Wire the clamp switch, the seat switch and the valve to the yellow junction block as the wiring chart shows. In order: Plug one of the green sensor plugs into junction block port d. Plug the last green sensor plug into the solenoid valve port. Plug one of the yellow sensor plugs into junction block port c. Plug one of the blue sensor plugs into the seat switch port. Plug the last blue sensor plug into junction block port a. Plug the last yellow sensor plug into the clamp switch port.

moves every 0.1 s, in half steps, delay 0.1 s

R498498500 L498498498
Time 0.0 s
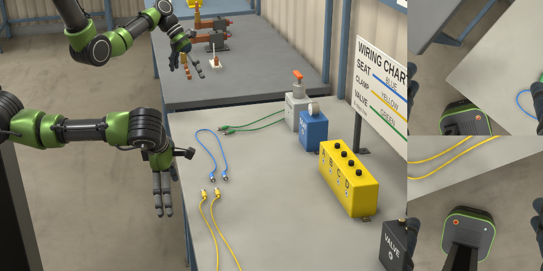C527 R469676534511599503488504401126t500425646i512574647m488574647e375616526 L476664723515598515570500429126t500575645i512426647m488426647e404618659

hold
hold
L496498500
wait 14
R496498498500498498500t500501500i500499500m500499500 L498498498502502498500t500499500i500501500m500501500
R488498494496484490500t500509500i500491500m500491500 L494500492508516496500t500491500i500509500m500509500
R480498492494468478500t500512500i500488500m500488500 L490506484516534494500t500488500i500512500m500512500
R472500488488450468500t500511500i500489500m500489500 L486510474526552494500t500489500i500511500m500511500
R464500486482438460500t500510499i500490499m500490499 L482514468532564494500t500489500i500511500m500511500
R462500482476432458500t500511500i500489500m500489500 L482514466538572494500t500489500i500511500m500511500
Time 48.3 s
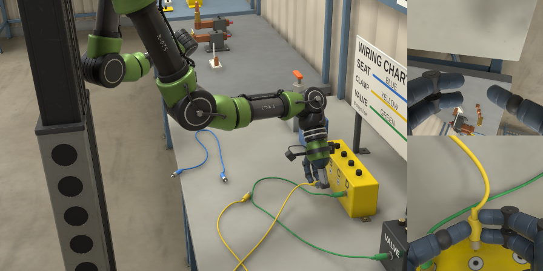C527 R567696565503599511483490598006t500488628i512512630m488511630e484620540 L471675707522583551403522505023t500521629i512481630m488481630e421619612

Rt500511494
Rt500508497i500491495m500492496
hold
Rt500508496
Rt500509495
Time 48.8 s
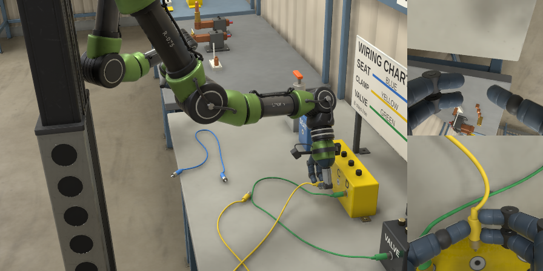C527 R568696565498599510486490598007t500487629i512511630m488511630e491617543 L471675707522583551403522505023t500521629i512481630m488481630e421619612

hold
R498498498
hold
hold
hold
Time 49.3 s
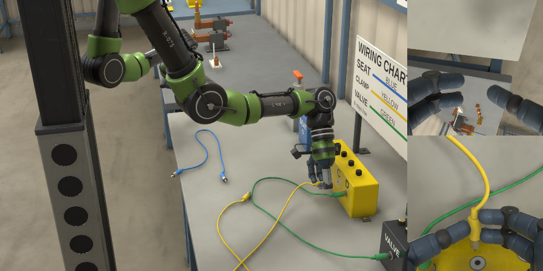C527 R568696565498599510486490598007t500487629i512511630m488511630e491617543 L471675707522583551403522505023t500521629i512481630m488481630e421619612

R504498498500494500500
R512496500500490500500
R518496500500490500500
R520496502500492502500
R520498502
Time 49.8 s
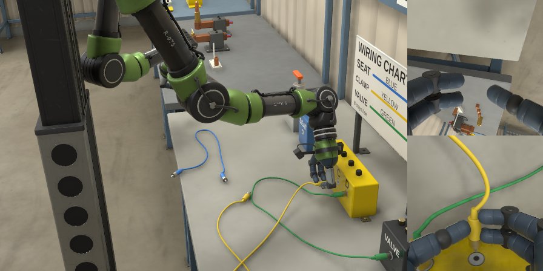C527 R570696565497599510482490598007t500487629i512511630m488511630e492617543 L471675707522583551403522505023t500521629i512481630m488481630e421619612

R520498502500498500500
R516498502
R516498500
R518498502
R520498502t500510494i500490494m500491495
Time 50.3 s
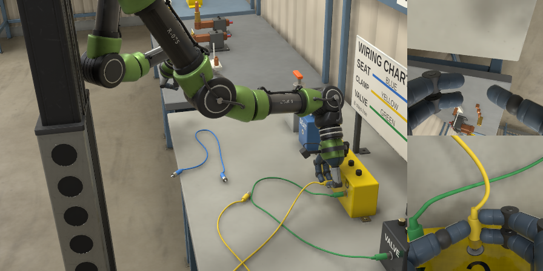C527 R574696566497599510480490597007t500487629i512511630m488511630e496614545 L471675707522583551403522505023t500521629i512481630m488481630e421619612

R520498502t500512493i500489494m500490495
R520496502t500513492i500488493m500489494
R518496502
hold
Ri500488492
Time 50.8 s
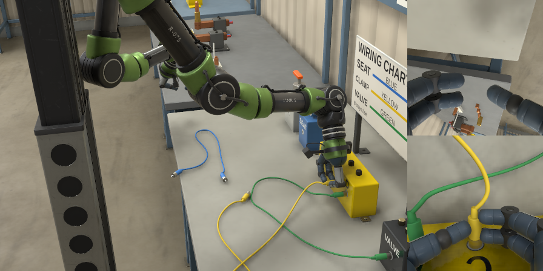C527 R576696566496599510480490597007t500488628i512512630m488511630e499613545 L471675707522583551403522505023t500521629i512481630m488481630e421619612

hold
hold
hold
hold
R506498500
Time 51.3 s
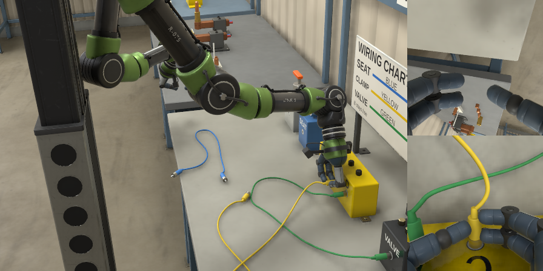C527 R576696566497599510480490597006t500488628i512512630m488511630e499613546 L471675707522583551403522505023t500521629i512481630m488481630e421619612

R498498498
R492498498
R490498498
R490498498
R490498498
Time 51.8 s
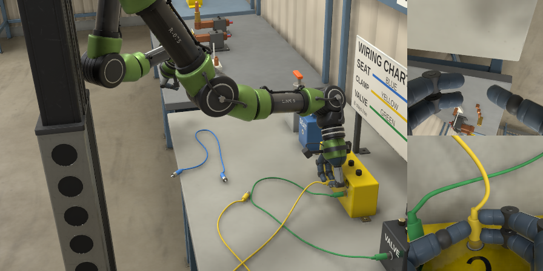C527 R575696566497599510480490597006t500488628i512511630m488511630e497614545 L471675707522583551403522505023t500521629i512481630m488481630e421619612

hold
hold
hold
hold
R494500498t500507496i500494496m500495497
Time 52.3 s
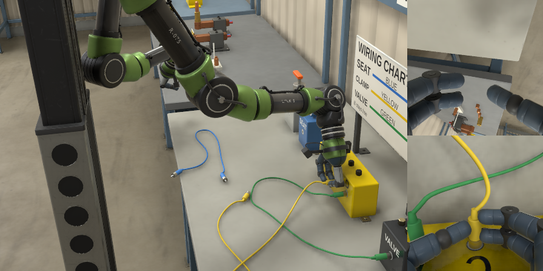C527 R575696566497599510480490597006t500488628i512511630m488511630e497614545 L471675707522583551403522505023t500521629i512481630m488481630e421619612

R496498498t500499500i500499500m500499500
Rt500498500i500501500m500501500
Rt500497500i500503500m500503500
Rt500497500i500504500m500504500
Rt500494500i500507500m500507500
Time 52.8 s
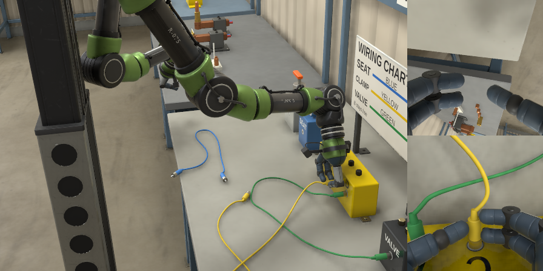C527 R575696566497599510480490597011t500485628i512513630m488513630e497614545 L471675707522583551403522505023t500521629i512481630m488481630e421619612

Rm500506500
hold
R494496496500498494500t500499500
R476484484500492478500t500499501
R454470466500484460500
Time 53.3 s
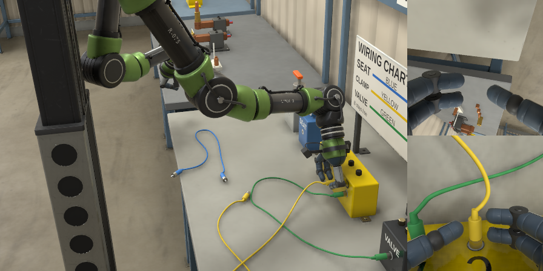C527 R575695566498600510480490597023t500479629i512519630m488519630e496614545 L471675707522583551403522505023t500521629i512481630m488481630e421619612

R430454448500476440500
R414440434496470432500
R400432424490466432500
R396430420484464442500
R402438424482464460500
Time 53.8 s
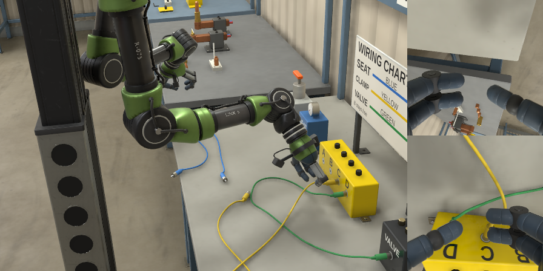C527 R561685554536593510461505592024t500479630i512519630m488520630e461625530 L471675707522583551403522505023t500521629i512481630m488481630e421619612

R414446432480468476500
R432458442482474490500
R448468456484480496500
R468482474490488498500
hold
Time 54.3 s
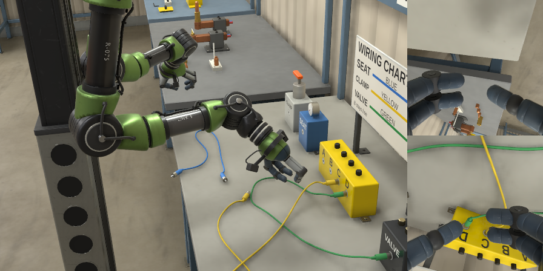C527 R546675541547588508445522580024t500479630i512519630m488520630e433621517 L471675707522583551403522505023t500521629i512481630m488481630e421619612

hold
hold
hold
B498502495
B495508484
R498498500 B491516469
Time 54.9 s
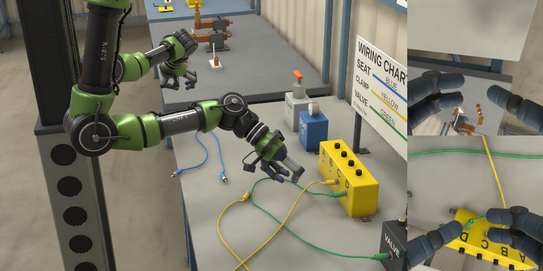C527 R544675540547588507445523580024t500479630i512519630m488520630e430620516 L472675707522583551403522506023t500521629i512481630m488481630e421619612

B487523454
B483529442
B481534433
B480537427
B479539424
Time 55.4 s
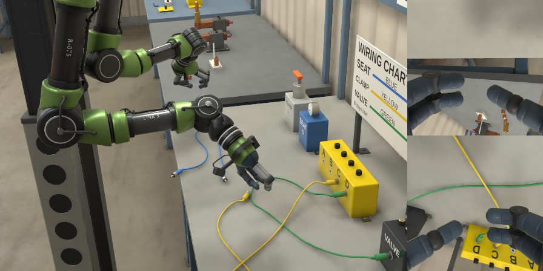C527 R525675532548588498461524589024t500479630i512519630m488520630e411620528 L486675710531583545406522525023t500521629i512481630m488481630e418619625

B479538424
B480536428
B483532436
B485528446
B488521459
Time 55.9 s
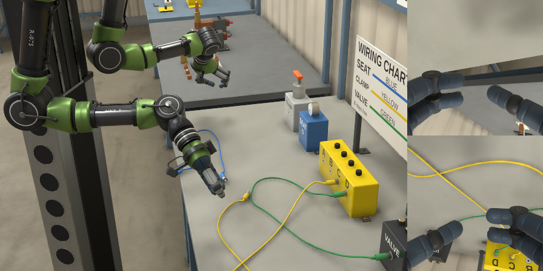C527 R498675527546588486485524596024t500479630i512519630m488520630e386620553 L505675709542583536415522547023t500521629i512481630m488481630e418619644

B492513473
B497505488
hold
hold
hold
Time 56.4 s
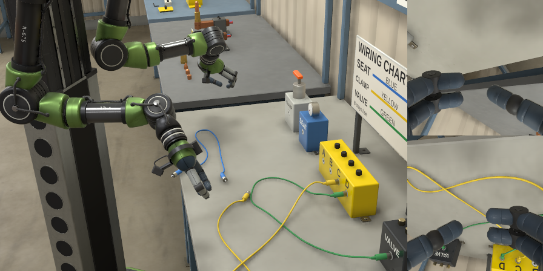C527 R492675527544588483491524597024t500479630i512519630m488520630e380620562 L511675708544583533418522553023t500521629i512481630m488481630e420619651

hold
hold
L498502492496500500500
L498502488
hold
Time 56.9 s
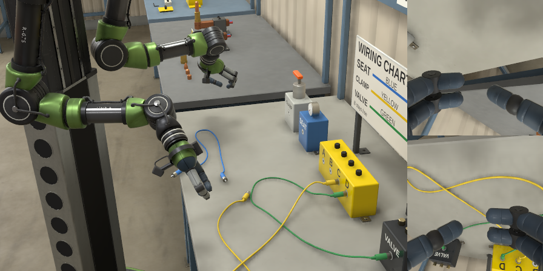C527 R492675527544588483491524597024t500479630i512519630m488520630e380620562 L511675707544584532418523553023t500521629i512481630m488481630e420619650

hold
hold
hold
L500500500
hold
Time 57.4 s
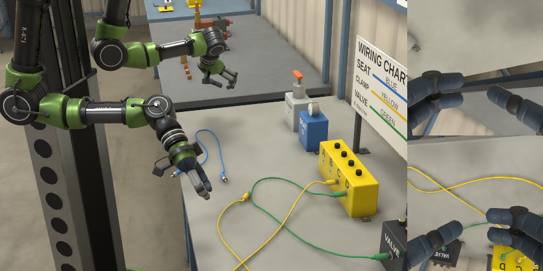C527 R492675526544588483491524597024t500479630i512519630m488520630e380620562 L511675706544584532418523553023t500521629i512481630m488481630e419619651

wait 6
L500500500
hold
hold
L500500492498502500500
hold
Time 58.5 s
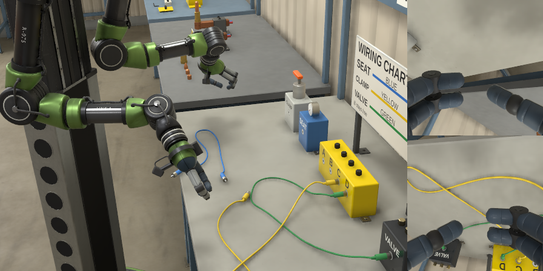C527 R492675526544588483491524597024t500479630i512519630m488520630e380620562 L511675706544584532418523553023t500521629i512481630m488481630e419619651

hold
L498500498500500500500
hold
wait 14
L524502482498516508500
L548506458498534518500
